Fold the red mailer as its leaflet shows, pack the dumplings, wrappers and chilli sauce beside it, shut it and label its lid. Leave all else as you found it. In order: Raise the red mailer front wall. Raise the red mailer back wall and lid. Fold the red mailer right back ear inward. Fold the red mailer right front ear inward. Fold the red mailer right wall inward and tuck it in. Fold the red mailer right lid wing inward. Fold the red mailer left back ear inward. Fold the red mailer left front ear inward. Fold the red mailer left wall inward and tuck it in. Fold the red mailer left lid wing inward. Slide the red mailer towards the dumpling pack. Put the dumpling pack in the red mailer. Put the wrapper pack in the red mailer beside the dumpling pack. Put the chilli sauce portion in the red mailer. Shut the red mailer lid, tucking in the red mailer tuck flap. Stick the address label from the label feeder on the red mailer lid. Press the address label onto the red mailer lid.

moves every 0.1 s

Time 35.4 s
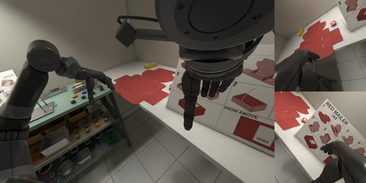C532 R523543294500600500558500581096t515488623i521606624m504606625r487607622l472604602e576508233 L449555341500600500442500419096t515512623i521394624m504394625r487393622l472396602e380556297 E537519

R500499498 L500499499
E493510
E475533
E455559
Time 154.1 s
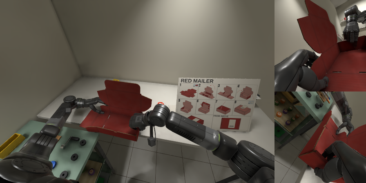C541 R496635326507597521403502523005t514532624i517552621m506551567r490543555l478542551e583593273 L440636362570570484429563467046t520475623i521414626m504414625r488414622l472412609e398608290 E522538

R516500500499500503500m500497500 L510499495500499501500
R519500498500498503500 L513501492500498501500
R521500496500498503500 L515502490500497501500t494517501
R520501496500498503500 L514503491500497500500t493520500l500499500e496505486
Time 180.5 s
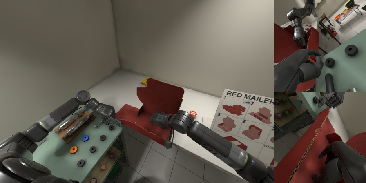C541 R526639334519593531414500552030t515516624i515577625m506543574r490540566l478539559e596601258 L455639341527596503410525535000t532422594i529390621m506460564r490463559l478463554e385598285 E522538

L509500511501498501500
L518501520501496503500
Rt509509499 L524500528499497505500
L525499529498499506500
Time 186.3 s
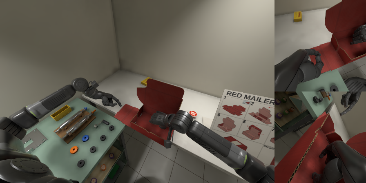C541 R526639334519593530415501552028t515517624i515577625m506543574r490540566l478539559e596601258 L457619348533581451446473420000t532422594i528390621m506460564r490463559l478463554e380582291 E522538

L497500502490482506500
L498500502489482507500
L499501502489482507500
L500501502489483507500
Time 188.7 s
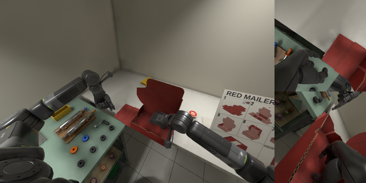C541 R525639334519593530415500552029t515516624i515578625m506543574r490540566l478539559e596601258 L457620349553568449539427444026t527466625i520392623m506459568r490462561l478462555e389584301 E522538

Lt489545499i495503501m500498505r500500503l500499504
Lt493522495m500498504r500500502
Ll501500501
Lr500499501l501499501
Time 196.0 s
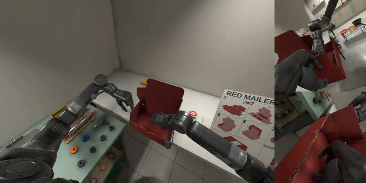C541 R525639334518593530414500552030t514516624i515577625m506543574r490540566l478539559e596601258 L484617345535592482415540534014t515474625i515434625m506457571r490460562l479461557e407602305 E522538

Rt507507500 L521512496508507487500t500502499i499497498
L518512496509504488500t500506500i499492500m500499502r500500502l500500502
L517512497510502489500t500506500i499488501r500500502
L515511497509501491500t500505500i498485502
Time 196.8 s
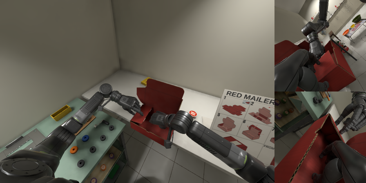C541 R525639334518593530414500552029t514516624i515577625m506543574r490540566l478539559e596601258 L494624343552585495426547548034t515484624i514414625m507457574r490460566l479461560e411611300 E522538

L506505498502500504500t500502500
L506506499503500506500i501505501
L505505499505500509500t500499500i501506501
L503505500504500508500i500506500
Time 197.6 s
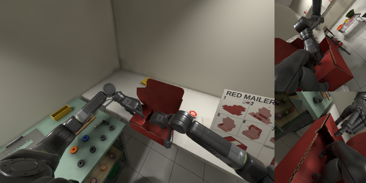C541 R525639334519593530415501552029t515517624i516577625m506543574r490540566l478539559e596601258 L496626343542591500422537550035t515486625i514416625m507457574r490460566l479461560e411610301 E522538

Lt501492499i501509500r500499499l500500499
Ri500499501 Lt502476496i503523497m500500497r500500498l501500497
Lt503463490i504535491r500500497
Lt502472492i503525493m500500497r500500497l501499497
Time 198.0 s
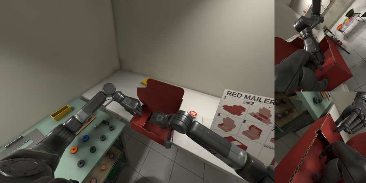C541 R525639334519593530415500552029t514516625i515575625m506543574r490540566l478539559e596601258 L495627343542591501421536550013t515476624i516440622m507457571r490460564l479461557e411610301 E522538

L503499499500500500500t501484496i501505499m500500498l501500498
Ri500501501 L505500497503500505500t500496499i500496501m500500501r500500501l500500501
Ri500502501 L507502496506500511500t500501500i500495502r500500502
L507504497508501515500t500501500i499495501
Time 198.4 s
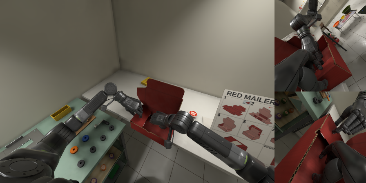C541 R525639334518593531414500552029t514516625i515576626m506543574r490540566l478539559e596601258 L496627343534594505418526551019t515480624i516436623m507457572r490460564l479461558e411609302 E522538

Ri500503500 L506506498509500516500t501497500i500499501
L505507499509500516500t501497500i500499500
L504508499509500516500t500498500i500498500
L504509499509500516500t501500500i500496500
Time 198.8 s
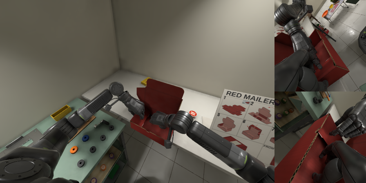C540 R525639334518593530414500552028t514517624i515577625m506543574r490540566l478539559e596601258 L496629343513598517415502553022t515481624i516433624m507457572r490460564l479461558e413605306 E522538

Rt507505500 L504509499510500516500t500497500i500499501
Ri499502500 L503509500510500516500
L502509500510500516500t500495500i499498501m500500503r500500502l500500502
L501509500510500515500t500491499i500502500m500500501r499500500l500500501
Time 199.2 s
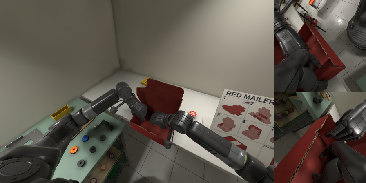C540 R525639334519593530415500552028t514517624i515577625m506543574r490540566l478539559e596601258 L496632343493595530417478552022t515480624i515430625m507457573r490460565l479461559e416603310 E522538

Ri500502500 L500508501510500514500i500505500m500500499r500499499l500500499
Rt507504500 L500506501507500510500t501491499i501507499m500500497r500500497l500500498
Lt501490499i501507499m500500497r500500497l501500497
Lt501489498i501507498m500500497r500500497
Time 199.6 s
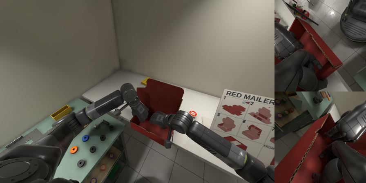C541 R525639334519593530415500552029t514517624i515577625m506543574r490540566l478539559e596601258 L495633343483591538421465549016t515476624i516434624m507457570r490460562l479461556e419602312 E522538

Lt501491499i500505499m500500497r500500497l501499498
Lt501494499i500502500m500500497r500500497l500499498
Rt507504500 L502502500t501496499i500501500m500500497r500499498l500499498
Lt501491498i501506498m500499498
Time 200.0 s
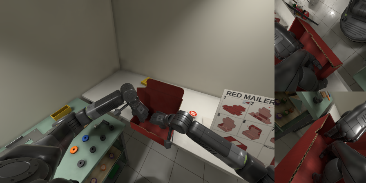C541 R525639334519593530415500552029t514517624i515577625m506543574r490540566l478539559e596601258 L495633343483591538421465550016t515476624i516434625m507457566r490459559l479460554e419602312 E522538

Ri501502501 L501503501t501490498i501507498m500499498r500499498l500499498
L500503502499499499500t502483496i502513496m500499499r499499499l500500499
L499504502t502482496m500500501
Rt507504500 L499504503t502481496i502514496r500500501l500500501
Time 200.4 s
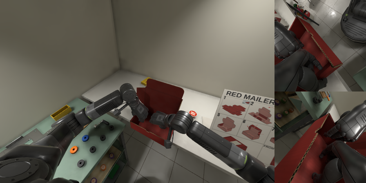C540 R525639334518593531415500552029t515517624i515577626m506543574r490540566l478539559e596601258 L495634343484591537420466549013t515474624i516436624m507456566r490458558l478459553e419603312 E522538

Rt507503500 L498505503499500499500t502481495i502515495
L498505504t502480495i502517495m500500501r500500501
L498506504t502480494i503518494
Ri500502500 L498507505499499500500t502479494i503519493
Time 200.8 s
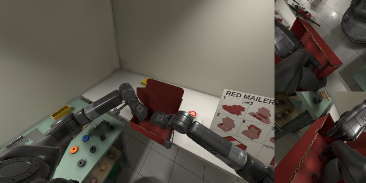C540 R525639334518593531415499552028t515517624i515577626m506543574r490540566l478539559e596601259 L495634344486592536419468550012t515473624i516436624m507456567r490458559l478459553e418603312 E522538

L497508505t502478493i503520492
L496508505t502477493i503521492
L496508506500500500500
Rt507501501 Lt503476492i504522491m500500499r500500499
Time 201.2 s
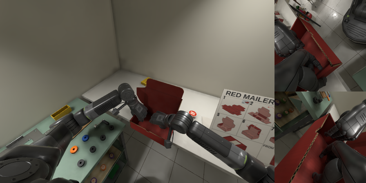C540 R525639334518593531415500552028t514518624i515578626m506543574r490540566l478539559e596601259 L494634344487593535419470550010t515471623i516437624m507456567r490458559l478459553e417603312 E522538

Lt503474491i504522492
Lt503474490i504523491
Lt502473490i503524490r500499499l501500499
Rt507500500 L497509503t501474490i501525489m500500499
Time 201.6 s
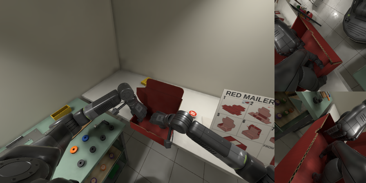C540 R525639334519593530415500552029t514517624i515578625m506543574r490540566l478539559e596601259 L494634345487592536418469549003t517467622i524443623m507456566r490458558l479459553e417603311 E522538

Ri500501500 L498508501499500502500t500474490i497523489
Lt503473488i498519491
Ri501502500 Lt506471487i502520491
Lt506470486i502521490m500500499r500500499
L501503502499500499500t507468485i504523489l500500499
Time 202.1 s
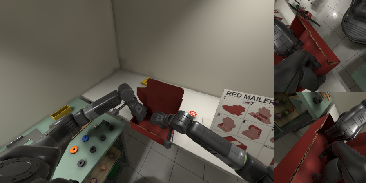C540 R525639334519593531415500552029t515516624i515577625m506543574r490540566l478539559e596601258 L493635345486592535419469549000t514465622i517446622m507456565r490458558l479459552e417603311 E522538

L500503503496500495500t507467484i504523488m500499499r500499499
L499503504493500490500t507468485i504521489m500499499r500499499l500499499
L499502504492500487500t507470487i504520491
Rt507502501 L498502504491500486500t507471487i504518491m500501499
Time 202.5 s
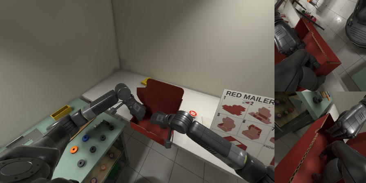C540 R525639334519593531415500552029t515517624i515578625m506543574r490540566l478539559e596601259 L493635345495596529416480551001t514466623i517448622m507453564r490457557l478458551e414603309 E522538

L498503505491499486500i503517492
L498504505491499487500t507470487i503515492m500502499
L498506505493500491500t507470487i503513493m500502500
Ri500500501 L498509505
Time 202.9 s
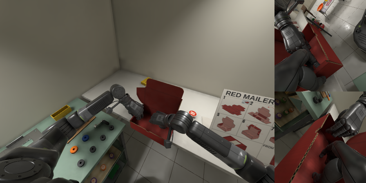C540 R525639334519593531415500552028t514518624i515579625m506543574r490540566l478539559e596601259 L494634345509597521415496552004t514468623i518450621m507450566r490457556l478458551e411605307 E522538

Rt507500501i500499501 L498512505i502511494m500502500
L499514505t505470488i503515492
L499516505
Rt507500500 L499517504m500503500
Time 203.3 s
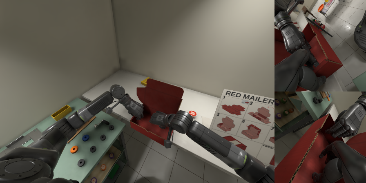C540 R525639335518593531415500552028t514517625i515578626m506543574r490540566l478539559e596601259 L494635345510597521415497552004t514468623i518450621m506449566r490457556l478458551e412605307 E522538

Rt507499500i500500499 L498516504
L498516504
hold
hold
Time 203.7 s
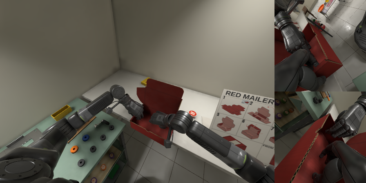C540 R525639335518593531415500552029t514517624i515578625m506543574r490540566l478539559e596601260 L494635346510597521415497552004t514468623i518450621m506449566r490457556l478458551e412605307 E522538

hold
Ri501499500 L498517504
L498518504
Rt508498501
hold
Ri500498501
hold
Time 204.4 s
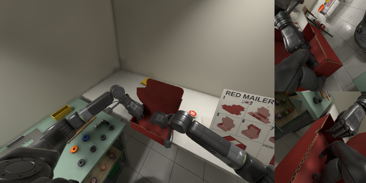C540 R525639335518593531415500552029t514517624i515577625m506543574r490540566l478539559e596601260 L494636346510597521415498552004t514468623i518450621m506449566r490456556l478458551e412605307 E522538

Rt508498500
hold
hold
Lt504474491i502511495
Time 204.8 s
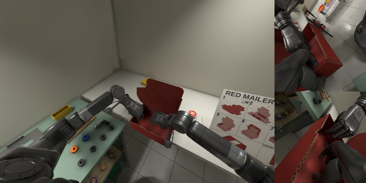C540 R525639335517593531414499551029t514516624i515577626m506543574r490540566l478539559e596601259 L494636346510597521415498552004t514468623i518450621m506449566r490456556l478458551e412605307 E522538

L498517504t503477492i501508496
Rt509499501i501500500 Lt503479493i501507497
Lt503480494i501505498
Lt503481494
Rt509498501 Li501504498
Lt503482495i500504499r500500501
Ri500500499 Li500503499
hold
L497515503496499499500
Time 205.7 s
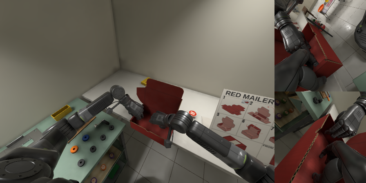C540 R525639335518593531414500552028t514517624i515577625m506543574r490540566l478539559e596601260 L494636346510597522415497553005t514469624i517450621m506450566r490456555l478458551e412606307 E522538

Lt502482495m500503500
Rt509497500
L497513504
Ri500500501 L497509504
L497505504
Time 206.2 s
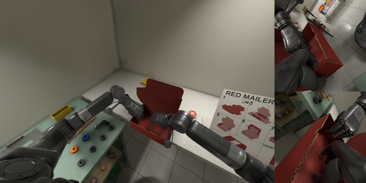C540 R525639335518593531414500552029t514517624i515577625m506543574r490540566l478539559e596601259 L494636345510597521415498552005t514469624i517450621m506450566r490456555l478458551e412605307 E522538

L497502504
Ri499501501 L497498504t502486496i500501500
Ri499502500 L497494504t502489497i499498501
Rt508498501 L498491504t501494499i500499500m500501500
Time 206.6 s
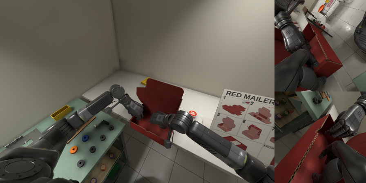C541 R525639334518593531414499551029t515517624i515577626m506543574r490540566l478539559e596601258 L493635345510598520415498552006t514469624i517448622m506450568r490456556l478458551e411605306 E522538

L498488503t500499500i500501499m500500499
L499485502t500501500
L499484502499500499500i500500499
Rt508498501 L501483501i501502499
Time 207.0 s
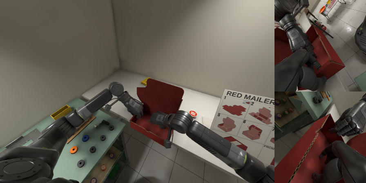C541 R525639334519593530414500552029t515517624i515577625m506543574r490540566l478539559e596601258 L493630345511598519415500552007t514470624i517446622m506450567r490456556l478458551e412603307 E522538

L501482501499500499500t500502500i500501500
L500478502497500496500t500506500i499494501m500501501r500501501l500501501
L498472504495499493500t501508500i499484502m500502502r500500503l500502503
Ri500502501 L494473509492496491500t501503500i499489502r500502505
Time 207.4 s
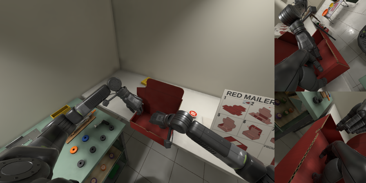C541 R525639334519593530415500552029t515517624i515577625m506543574r490540566l478539559e596601258 L493622346515598516415505552016t514475624i516439623m506451568r490457557l478459552e411601309 E522538

Ri501502501 L489481514488493490500t500504500i499491502m500502503r500501504l501502503
L485490519485491489500t500502500i499495501m500502502r500502506l501502503
L484495521485490489500m500503504
L484497522485489490500m500503503r500501503l500500502
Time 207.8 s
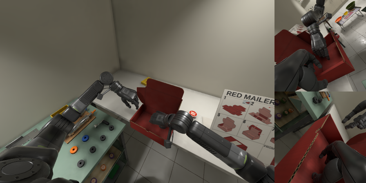C541 R525639334518593531415500552028t515517624i515577626m506543574r490540566l478539559e596601258 L488616351528596501412526539022t515478624i515429625m506454572r490459564l479462556e410601308 E522538

Rt507497501i500502500 L484497522485489490500i500499500m500502503r500500502l500500502
L485497521485489490500i500499500m500501501
L486497521485489490500
L489498523486489490500l500499501
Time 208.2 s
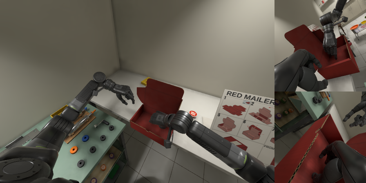C541 R525639334519593530415500552029t515517625i515577626m506543574r490540566l478539559e596601258 L482615359542590487412544519022t514479624i515428625m506456574r490459566l479462558e410602307 E522538

L493499525486489489500
Ri500502500 L500499526487488489500
L507500528488487489500
L515500527489488489500
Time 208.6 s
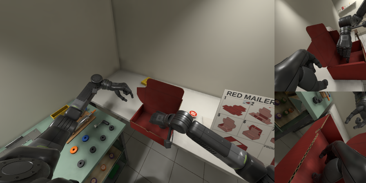C541 R525639334519593530415500552029t515517625i515577626m506543574r490540566l478539559e596601258 L482614369558579480419559496022t514479624i515428625m506456574r490459566l478461559e414603309 E522538

L521500523490489490500
Rt506497501 L525499511493491493500
L525498496
L515498482503497500500e488512484
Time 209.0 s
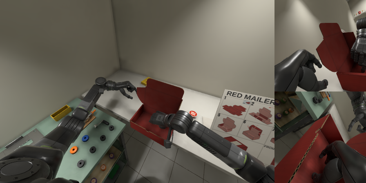C541 R525639334519593530415500552029t515517625i515577626m506543574r490540566l478539559e596601258 L491614373568570479427565481022t514479624i515428625m506456574r490459566l478461559e420606309 E522538

Rt506496500i500502499 L498498473508498503500e473510477
L489500467511497506500e463508470
L492501463512496509500e461506467
Rt504499501i500500501 L504500462512494510500
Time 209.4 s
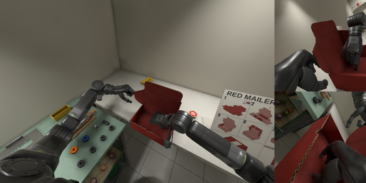C541 R525639334519593530415501552030t514516624i515578625m506543574r490540566l478539559e596601258 L489614364565575489424563485022t514479624i515427625m506456574r490459566l478461559e408609299 E522538

Rt502506500i501494500m500500499r500500499 L516496466510492511500
Rt502513499i502488499m500500497r500500497l501500497 L528493474508491509500
Rt502516498i502484498 L535492484506492505500i501501500
Rt502514498i501488498m500500497r500500497 L539493495505492502500
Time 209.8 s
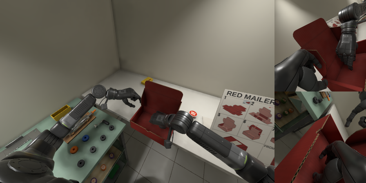C541 R525639334518593531415500552022t513521624i515573625m506543571r490540563l479539557e596601258 L496612353554584508418554483021t515479624i515430625m506456574r490459566l478461559e402609294 E522538

Rt503506499i501494499m500500497r500500497l501501498 L539496504503492500500
Rt503499500i501498500m500500497l501501498 L536500510501492500500i500497501
Rt503495501i501501501m500500497r500500497l500500498 L530503514501493499500
Rt503494501i501503501r500501498l500501498 L521503513501495499500i499496501
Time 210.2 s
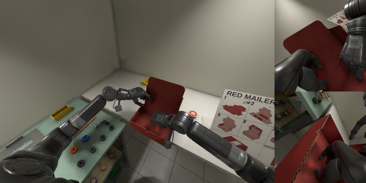C541 R525639334517593531415498552015t513527622i515570624m506543568r490540560l479540554e596602257 L509611356553584515420555476021t515479624i516430625m506456574r490459566l478461559e409611298 E522538

Rt502493502r500501499l500501500 L511502508i499496500
Rt502492502i500504501m500500501r500501501l500500501 Li499494500
Ri500505502m500500503r500500502l500499502 L502501501500500500500
Rm500500503r500500503l500499502 Li499493501
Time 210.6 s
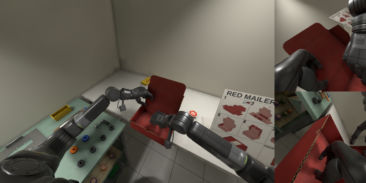C541 R525639334517593531415498552015t513527623i515570624m506543568r490541560l479540555e596602257 L512612357553583517421556475020t515479624i515431625m506456574r490459566l478461559e412612298 E522538

Rt502491501i500506501m500500503l500499502 Li499492501
Rr500500502l501500502 Li499492501e491490505
Rt503493501m500500502r500500502 Li499492501e483479509
Li499492501e479472512
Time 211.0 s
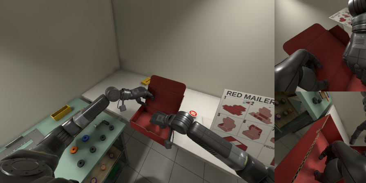C541 R525639334517593531415498552018t512524623i515571624m506543571r490541563l479540557e596602257 L512612357553583517421556475021t515479624i515429625m506456574r490459566l478461559e409609300 E522538

Rl500500501 Li499492501e480471513
Rm500501501 Le483472513
Le485472512
Le489476509
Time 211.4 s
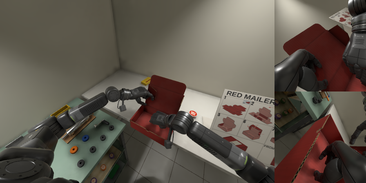C541 R525639334517593531415499552019t512523623i515571624m506543572r490541564l479540558e596602257 L512612357553583517421556475022t515479624i515428625m506456574r490459566l478461559e402598305 E522538

Rm500500501
hold
hold
Rr500499501 L489497496499503502500
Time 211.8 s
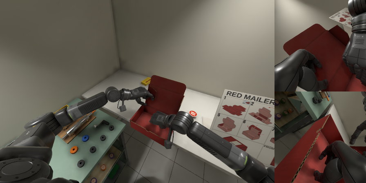C541 R525639334517593531415499552019t512523623i515571624m506543572r490541564l479540558e596602257 L512612357553583517421556475022t515479624i515427625m506456574r490459566l478461559e401595306 E522538

L476495491499507503500
L467494490499509505500
L464496492499509507500i499499500
L460499492499510509500
